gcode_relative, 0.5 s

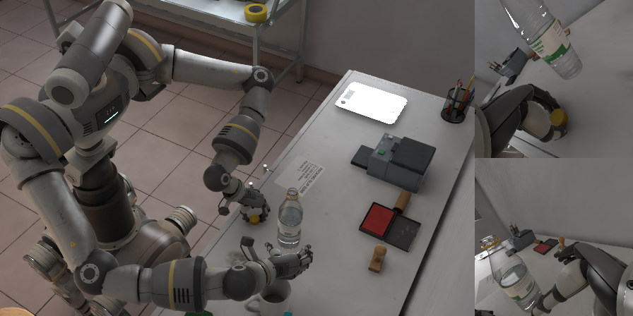R 699 25 123, -36 77 -53, 91 42 0, 81, tips 13 -10 103, 18 89 104, 3 90 105, -11 90 102, -24 88 86. L 538 131 13, 0 0 -100, -77 -64 0, 27, tips 13 -19 105, 20 -59 106, 5 -58 105, -8 -34 56, -18 -33 50. Camera 968 -569 1093, -40 58 -71, 84 54 -3

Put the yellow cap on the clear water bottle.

T1 G91 G1 X-1.1 Y1.8 Z-0.4 A0.0 B0.0 C0.0 S77.4
T1 M100 (thumb) 0.0 9.3 2.1
T1 M100 (index) 0.0 -5.2 1.1
T1 M100 (middle) 0.0 -3.3 0.0
T1 M100 (ring) 0.0 -2.0 0.0
T1 M100 (little) 0.0 -1.0 1.0
T2 G91 G1 X2.0 Y-0.1 Z29.2 A0.2 B-0.4 C0.5 S9.8
T2 M100 (thumb) 1.8 -16.0 -4.7
T2 M100 (index) -0.8 6.4 -1.7
T2 M100 (middle) -0.5 4.9 -2.8
T2 M100 (ring) 0.3 0.1 -3.6
T2 M100 (little) 0.5 0.0 -2.7
